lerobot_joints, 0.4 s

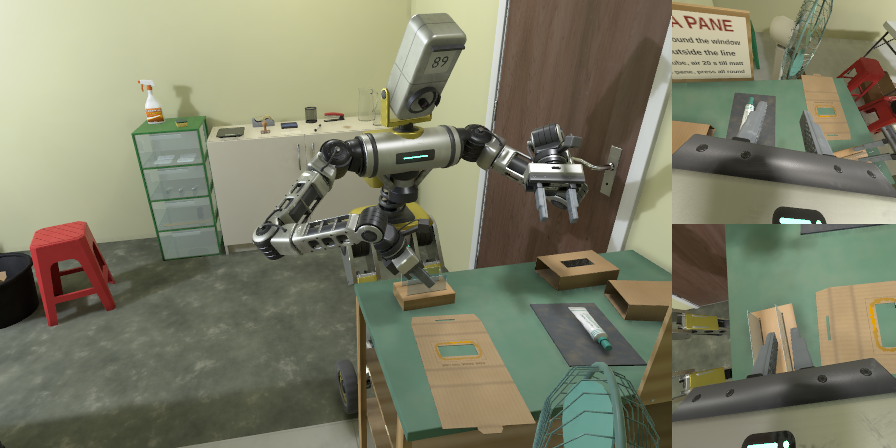R joints 46 47 -43 114 -90 77 -34, 410 -99 69, 5 64 -77, 100 -7 0, 20. L joints 58 39 -31 121 -128 88 29, 513 145 241, 74 -35 -57, -42 -91 0, 48. Torso joints 339. Base. Camera 1185 -507 638, -87 22 -44, 26 96 -4
{"right_j1.pos": 46.1, "right_j2.pos": 47.1, "right_j3.pos": -43.5, "right_j4.pos": 113.9, "right_j5.pos": -90.5, "right_j6.pos": 77.2, "right_j7.pos": -33.7, "right_grip.pos": 18, "left_j1.pos": 58.5, "left_j2.pos": 39.3, "left_j3.pos": -30.8, "left_j4.pos": 121.4, "left_j5.pos": -127.8, "left_j6.pos": 87.7, "left_j7.pos": 29.5, "left_grip.pos": 43, "t1.pos": 338.9, "forward.pos": 0.0, "left.pos": 0.0, "turn_left.pos": 0.0}

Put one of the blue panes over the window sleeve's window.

{"right_j1.pos": 46.1, "right_j2.pos": 47.1, "right_j3.pos": -43.4, "right_j4.pos": 114.0, "right_j5.pos": -90.4, "right_j6.pos": 77.2, "right_j7.pos": -33.7, "right_grip.pos": 0, "left_j1.pos": 58.5, "left_j2.pos": 39.3, "left_j3.pos": -30.8, "left_j4.pos": 121.4, "left_j5.pos": -127.8, "left_j6.pos": 87.8, "left_j7.pos": 29.5, "left_grip.pos": 43, "t1.pos": 338.9, "forward.pos": 0.0, "left.pos": -0.1, "turn_left.pos": 0.0}
